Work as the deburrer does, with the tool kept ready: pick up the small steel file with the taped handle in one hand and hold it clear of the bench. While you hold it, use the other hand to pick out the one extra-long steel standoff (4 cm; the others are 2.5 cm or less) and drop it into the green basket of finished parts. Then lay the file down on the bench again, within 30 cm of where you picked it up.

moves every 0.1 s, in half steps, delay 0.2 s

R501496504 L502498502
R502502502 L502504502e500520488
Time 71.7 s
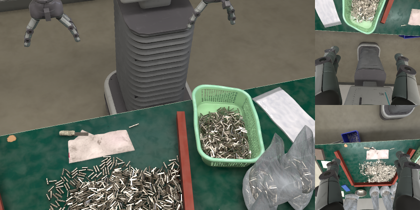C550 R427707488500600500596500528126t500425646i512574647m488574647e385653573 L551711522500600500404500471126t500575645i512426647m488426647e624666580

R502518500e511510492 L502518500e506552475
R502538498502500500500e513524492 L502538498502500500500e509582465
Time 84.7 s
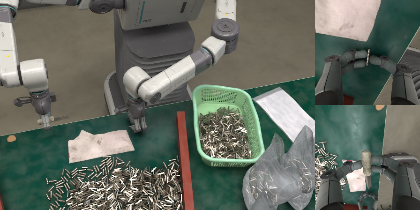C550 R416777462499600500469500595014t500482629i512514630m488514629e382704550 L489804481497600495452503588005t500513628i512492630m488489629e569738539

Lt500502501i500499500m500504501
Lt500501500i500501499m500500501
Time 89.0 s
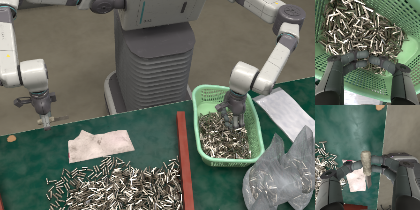C550 R416777462500600500469500595014t500482629i512514630m488514630e382704550 L574788476497600495453503588000t500511629i512495631m488492630e629733557

L502494502t500501500i500499500m500499500
L500492502t500502500i500498500m500498500
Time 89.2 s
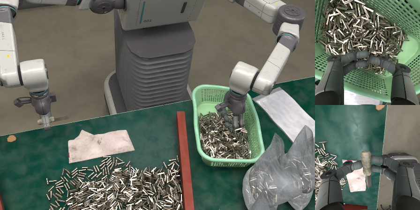C550 R416777462500600500469500595014t500482629i512514630m488514630e382704550 L574788476497600495453503588001t500511629i512495631m488492630e629733557

L499488504t500503500i500497500m500497500
L501482504t500505500i500492500m500494500
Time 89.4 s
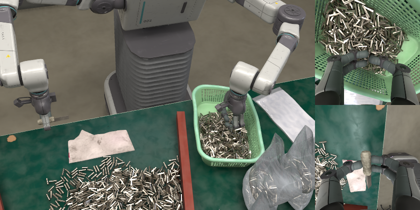C550 R416777462499600500469500595014t500482629i512514630m488514630e382704550 L574788476497600495453503588001t500512629i512494631m488492630e629732557

L502466502t500510500i500487500m500489500
L502446502t500514501i500483499m500485500
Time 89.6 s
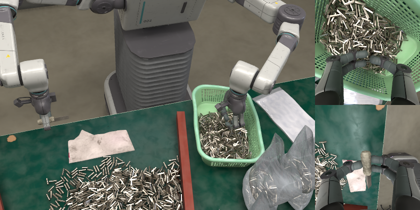C550 R416777462499600500469500595014t500482629i512514630m488514630e382704550 L574787476497600495453503588005t500513629i512492631m488490630e629732557

L500426502t500517501i500483499m500482500
L500416502t500516506i500481506m500481507
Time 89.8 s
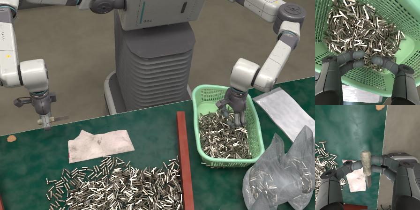C550 R416777462499600500469500595014t500482629i512514630m488514630e382704550 L574783476497600495453503588017t500519630i512485631m488484630e629731557

L500418502t500517513i500480514m500481514
L501432504t500516514i500484514m500485514
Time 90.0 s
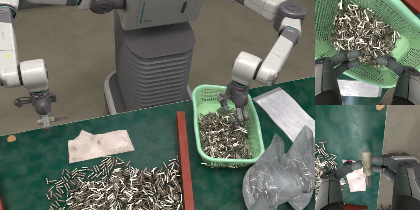C550 R416777462499600500469500595014t500482629i512514630m488514630e382704550 L574775476497600495453503588038t500529631i512475630m488474631e629728557

L501458504t500517509i500483509m500483509
Lt500517504i500484504m500484504
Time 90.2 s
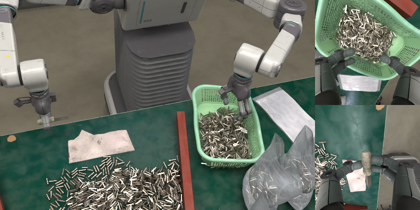C550 R416777462500600500469500595014t500482629i512514630m488514630e382704550 L574767476497600495453503588062t500540639i512461640m488461640e628725557

Lt500520501i500484502m500484502
Lt500519501i500480501m500485501
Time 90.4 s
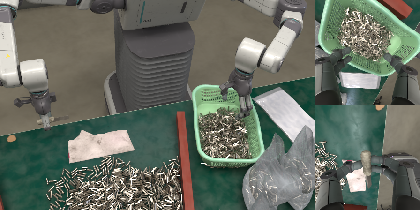C550 R416777462500600500469500595014t500482629i512514630m488514630e382704550 L574764476496600495453503588081t500550645i512452646m488452646e627723557

Lt500514500i500482500m500486501
Lm500489500
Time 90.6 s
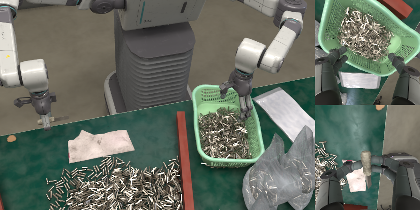C550 R416777462499600500469500595014t500482629i512514630m488514630e382704550 L574764476497600495453503588104t500562646i512442647m488441647e627723557

Lt500505499m500492499
hold
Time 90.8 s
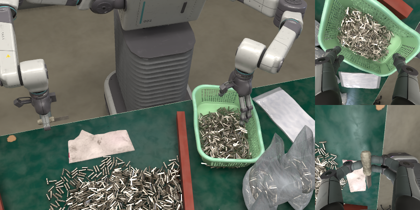C550 R416777462499600500469500595014t500482629i512514630m488514630e382704550 L574764476497600495453503588124t500572646i512429647m488432647e627723557

hold
hold
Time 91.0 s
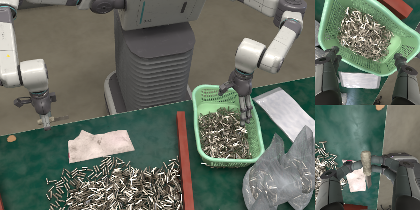C550 R416777462499600500469500595014t500482629i512514630m488514630e382704550 L574764476497600495453503588126t500574646i512426647m488428647e627723557

hold
hold
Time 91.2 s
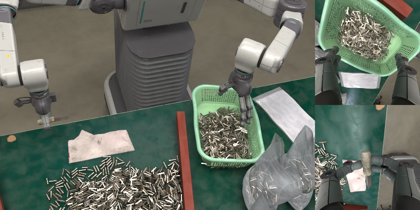C550 R416777462499600500469500595014t500482629i512514630m488514630e382704550 L574764476497600495453503588126t500576645i512426647m488427647e627723557

R499516504
R499538504
R499560504
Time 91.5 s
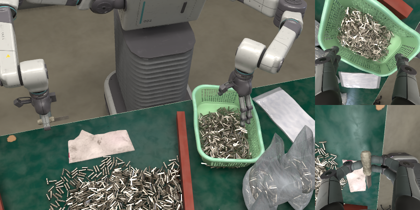C550 R416778462499600500469500595014t500482629i512514630m488514630e382704550 L574764476497600495453503588126t500576645i512426647m488427647e627723557

R502564502
R501566504 L502496502
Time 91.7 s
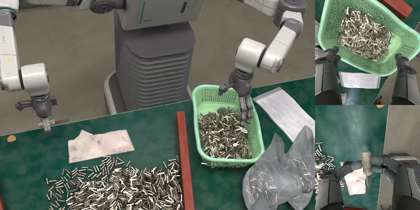C550 R416783462499600500469500595014t500482629i512514630m488514630e381705549 L574764476497600495453503588126t500576645i512426647m488427647e627723557

R501560504
R499550504
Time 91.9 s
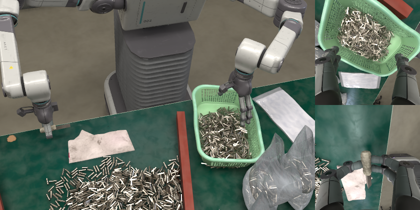C550 R416791462499600500469500595014t500482629i512514630m488514630e382707548 L574764476497600495453503588126t500576645i512426647m488427647e627723557

R499538504
R499526504
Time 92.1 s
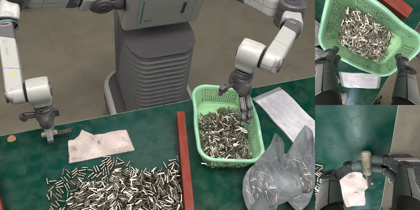C550 R416797462499600500469500595014t500482629i512514630m488514630e382709546 L574764476497600495453503588126t500576645i512426647m488427647e627723557

R502516502t500507497i500494498m500495498
R501506504t500502499i500498499m500498499
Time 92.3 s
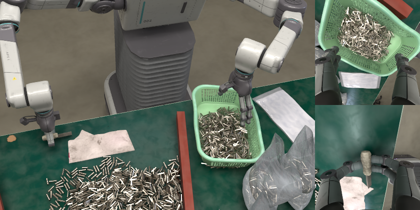C550 R416801462499600500469500595014t500482629i512514630m488514630e382710545 L574764476497600495453503588126t500576645i512426647m488427647e627723557

R501500504t500499500i500501500m500501500
R499498504t500499500i500501500
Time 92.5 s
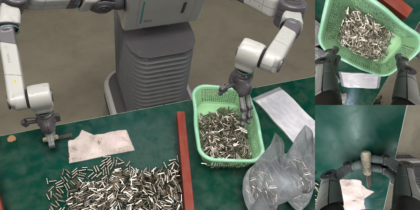C550 R416803462499600500469500595015t500482629i512514630m488514630e382710544 L574764476497600495453503588126t500576645i512426647m488427647e627723557

Rt500498500i500502500m500502500
Ri500502500m500502500
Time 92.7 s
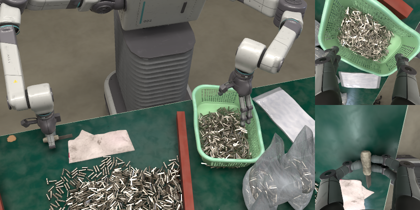C550 R416804462499600500469500595017t500481629i512515630m488515630e382710544 L574764476497600495453503588126t500576645i512426647m488427647e627723557

Rt500494500i500507500m500507500
Rt500492500i500508500m500509500
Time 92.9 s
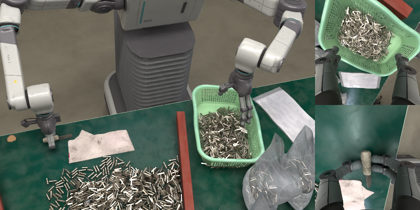C550 R416804462500600500469500595019t500480629i512516630m488516630e382710544 L574764476497600495453503588126t500576645i512426647m488427647e627723557

Rt500494500
Rt500498500i500504500m500504500
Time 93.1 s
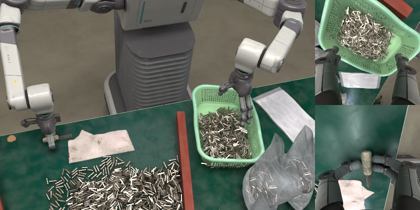C550 R416804462500600500469500595024t500477629i512519630m488519630e382711544 L574764476497600495453503588126t500576645i512426647m488427647e627723557

hold
Rt500501500
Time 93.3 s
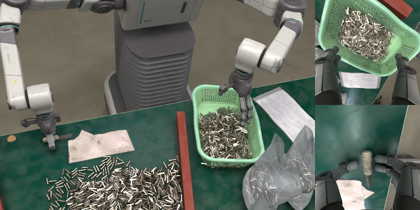C550 R416804462500600500469500595033t500473629i512523630m488523630e382711544 L574764476497600495453503588126t500576645i512426647m488427647e627723557

hold
hold
R501484504
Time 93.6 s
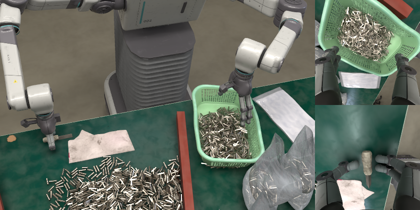C550 R416804462500600500469500595033t500474629i512524630m488524630e382711544 L574764476497600495453503588126t500576645i512426647m488427647e627723557

R501468504i500501500m500501500e500500500
R500448502t500494500i500506500m500507500
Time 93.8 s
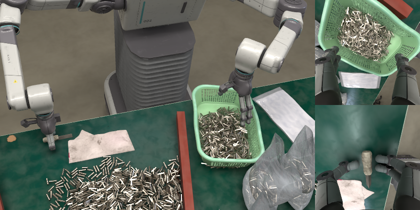C550 R416804462500600500469500595033t500474629i512524630m488524630e382711544 L574764476497600495453503588126t500576645i512426647m488427647e627723557

R499436504t500490505i500512506m500512506
R501422504t500487510i500516513m500516513
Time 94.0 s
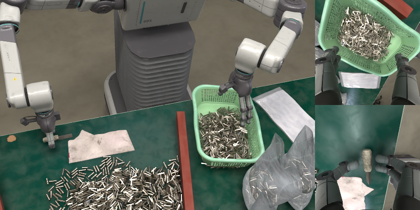C550 R416800462500600500469500595034t500474629i512525630m488525630e382711545 L574764476497600495453503588126t500576645i512426647m488427647e627723557

R501412504t500482515i500517514m500516514
R499408504t500482511i500518510m500518510
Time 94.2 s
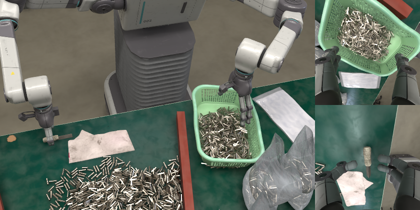C550 R416793462500600499469500595048t500467632i512532634m488532634e381710547 L574764476497600495453503588126t500576645i512426647m488427647e627723557

R499412504t500481507i500517505m500517505
R499424504t500482502i500518502m500516502
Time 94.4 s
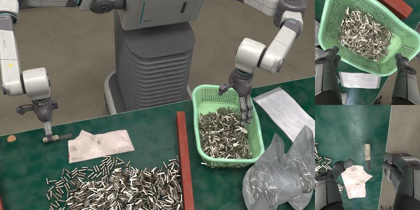C550 R416784462500600499469500595070t500456642i512544644m488544644e381708549 L574764476497600495453503588126t500576645i512426647m488427647e627723557

R502436502t500481500i500518500m500515501
R501456504t500485500i500513501m500517500
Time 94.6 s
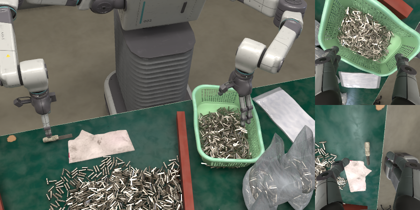C550 R416775462500600499469501595093t500445646i512554647m488554647e381705550 L574764476497600495453503588126t500576645i512426647m488427647e627723557

R501480504i500511499
Rt500495499
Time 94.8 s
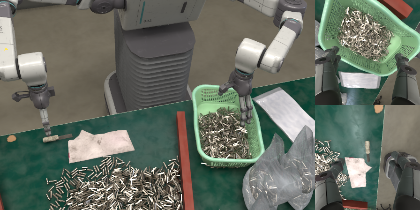C550 R416770462500600499469500595115t500433646i512566647m488564647e382703551 L574764476497600495453503588126t500576645i512426647m488427647e627723557

Rt500497499
Rt500498499
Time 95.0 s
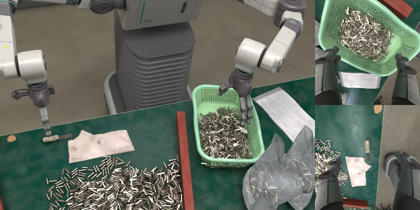C550 R416769462500600500469500595126t500427646i512572647m488573647e382702551 L574764476497600495453503588126t500576645i512426647m488427647e627723557

hold
hold
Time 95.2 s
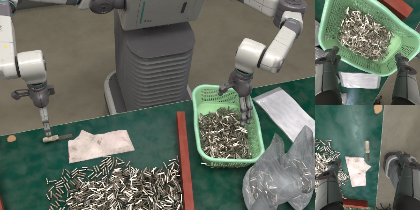C550 R416769462500600500469500595126t500425646i512573646m488574647e382702551 L574764476497600495453503588126t500576645i512426647m488427647e627723557

hold
hold
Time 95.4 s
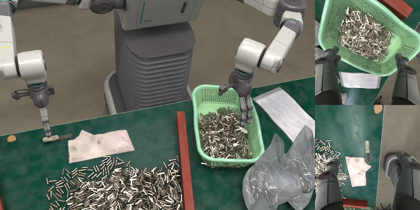C550 R416769462500600500469500595126t500425645i512574646m488574647e382702551 L574764476497600495453503588126t500576645i512426647m488427647e627723557

hold
hold
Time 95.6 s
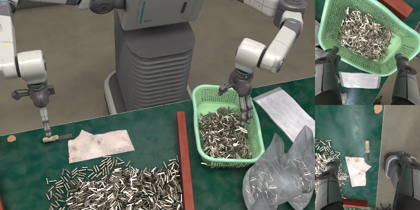C550 R416769462500600500469500595126t500425645i512574646m488574647e382702551 L574764476497600495453503588126t500576645i512426647m488427647e627723557

hold
hold
hold
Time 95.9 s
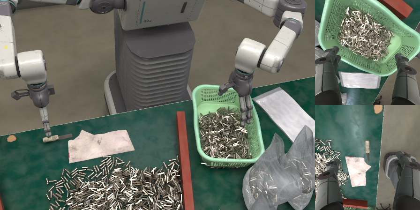C550 R416769462500600500469500595126t500425645i512574646m488574647e382702551 L574764476497600495453503588126t500576645i512426647m488427647e627723557

hold
hold
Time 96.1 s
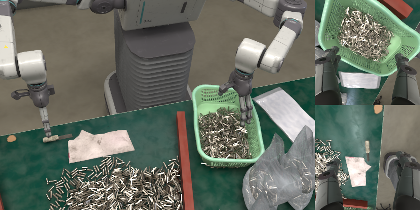C550 R416769462499600500469500595126t500425645i512574646m488574647e382702551 L574764476497600495453503588126t500576645i512426647m488427647e627723557

hold
hold
hold
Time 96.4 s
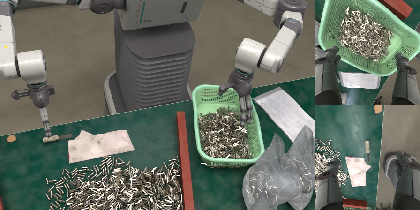C550 R416769462500600500469500595126t500425645i512574646m488574647e382702551 L574764476497600495453503588126t500576645i512426647m488427647e627723557

hold
hold
hold
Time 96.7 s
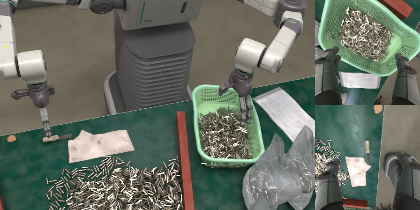C550 R416769462500600500469500595126t500425645i512574646m488574647e382702551 L574764476497600495453503588126t500576645i512426647m488427647e627723557

hold
hold
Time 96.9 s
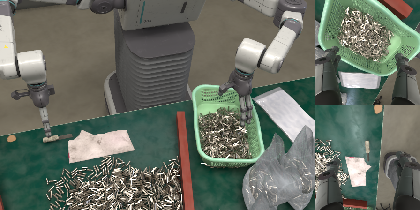C550 R416769462500600500469500595126t500425645i512574646m488574647e382702551 L574764476497600495453503588126t500576645i512426647m488427647e627723557

hold
hold
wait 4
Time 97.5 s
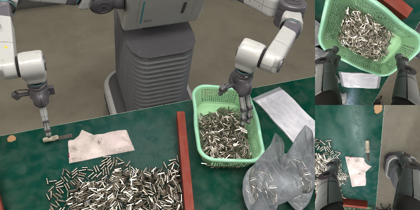C550 R416769462500600500469500595126t500425645i512574646m488574647e382702551 L574764476497600495453503588126t500576645i512426647m488427647e627723557

hold
hold
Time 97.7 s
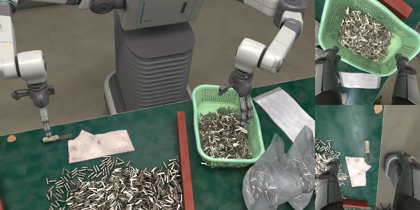C550 R416769462500600500469500595126t500425645i512574646m488574647e382702551 L574764476497600495453503588126t500576645i512426647m488427647e627723557

hold
hold
